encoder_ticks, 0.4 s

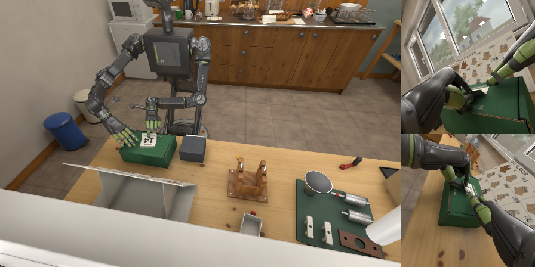R joints 64 24 -54 62 84 -65 -41, 616 -100 71, 3 9 -100, 43 90 9, 26, tips 57 103 74, 27 143 97, 2 146 109, -18 145 97, -40 123 85. L joints 37 3 -59 86 -51 -84 92, 602 34 102, 76 15 -63, -52 -44 -73, 0, tips 15 -38 123, 17 -48 123, 6 -44 66, -10 -40 59, -21 -40 53. Torso joints 347. Base. Camera 1180 423 756, -69 -14 -71, -19 98 -2
2774,2325,1435,2752,3004,1305,1586,26,57,103,74,27,143,97,2,146,109,-18,145,97,-40,123,85,2468,2083,1382,3029,1463,1094,3091,0,15,-38,123,17,-48,123,6,-44,66,-10,-40,59,-21,-40,53,347,0,0,2048

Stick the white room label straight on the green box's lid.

2757,2326,1438,2730,3006,1313,1556,27,55,104,74,27,143,97,3,149,106,-18,145,97,-40,122,85,2469,2084,1383,3027,1463,1095,3092,0,18,-56,116,20,-34,116,6,-45,63,-10,-41,57,-22,-42,51,347,0,0,2048
